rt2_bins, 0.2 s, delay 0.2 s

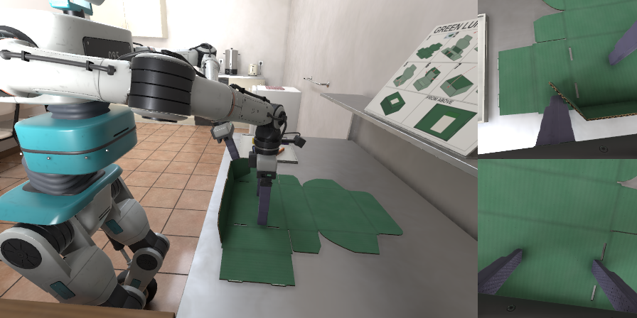R 535 -38 15, 1 0 -100, -1 -100 0, 127. L 460 160 45, 39 0 -92, -1 -100 0, 0. Camera 479 -612 398, -2 92 -39, 100 5 5

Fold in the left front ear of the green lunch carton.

0 128 128 128 128 128 128 0 129 105 126 128 128 128 255
